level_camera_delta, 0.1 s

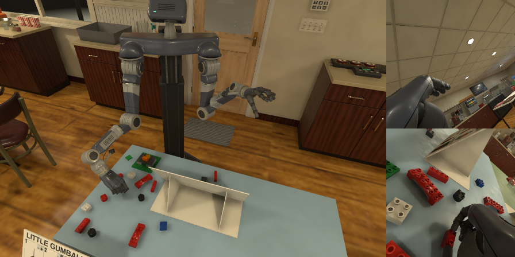R -353 947 685, 0 100 0, 90 0 -44, 15, tips 17 25 107, 18 67 108, 6 44 67, -10 40 59, -21 40 54. L 318 507 814, 33 37 -87, -13 93 35, 96, tips 15 12 123, 21 -106 124, 4 -106 125, -13 -107 122, -28 -104 102. Base. Camera 955, 2 61 79, 100 -3 0

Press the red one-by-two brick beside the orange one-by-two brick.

R501495501500500500485t501511496i502488495m500500497r500501498l500500499 L500500500 B500500500
